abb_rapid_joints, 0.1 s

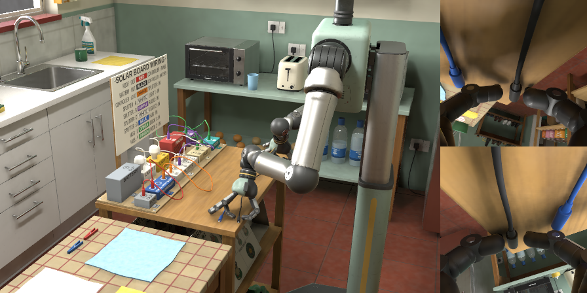R joints -7 43 -49 117 6 -104 68, 279 -311 5, 3 -53 -85, 94 -28 21, 18, tips 0 -18 127, 23 101 131, 0 18 131, -23 102 129. L joints 3 35 -54 111 3 -107 64, 332 257 4, 7 53 -85, -96 -18 -19, 19, tips 0 18 127, 23 -102 129, 0 -18 131, -23 -98 134. Torso joints 853. Base. Camera -57 1860 947, 25 -89 -37, -96 -28 1
T_ROB_R: MoveAbsJ [-7.2,43.5,-48.7,117.2,6.4,-103.9,67.6], vmax, fine, tool0;
T_ROB_R: g_MoveTo 17.8;
T_ROB_R: Set_thumb [0.0,-17.9,126.9];
T_ROB_R: Set_index [23.0,100.6,131.0];
T_ROB_R: Set_middle [0.0,17.5,130.7];
T_ROB_R: Set_ring [-23.0,102.2,129.5];
T_ROB_L: MoveAbsJ [2.9,35.5,-53.7,110.7,3.3,-107.0,63.8], vmax, fine, tool0;
T_ROB_L: g_MoveTo 18.9;
T_ROB_L: Set_thumb [0.0,18.3,126.6];
T_ROB_L: Set_index [23.0,-102.5,129.4];
T_ROB_L: Set_middle [0.0,-18.3,130.6];
T_ROB_L: Set_ring [-23.0,-97.5,133.6];
Set_torso [852.6];
Set_base [0.0,0.0,0.0];

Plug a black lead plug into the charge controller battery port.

T_ROB_R: MoveAbsJ [-7.1,43.6,-48.9,116.8,6.3,-103.4,68.0], vmax, fine, tool0;
T_ROB_R: g_MoveTo 20.7;
T_ROB_R: Set_thumb [0.0,-21.0,130.8];
T_ROB_R: Set_index [23.0,103.6,128.9];
T_ROB_R: Set_middle [0.0,17.8,130.8];
T_ROB_R: Set_ring [-23.0,101.6,129.6];
T_ROB_L: MoveAbsJ [3.2,35.5,-54.1,110.2,3.2,-106.6,64.3], vmax, fine, tool0;
T_ROB_L: g_MoveTo 21.0;
T_ROB_L: Set_thumb [0.0,21.3,130.7];
T_ROB_L: Set_index [23.0,-102.5,129.5];
T_ROB_L: Set_middle [0.0,-18.0,131.1];
T_ROB_L: Set_ring [-23.0,-101.5,129.6];
Set_torso [851.6];
Set_base [0.1,-0.1,0.0];
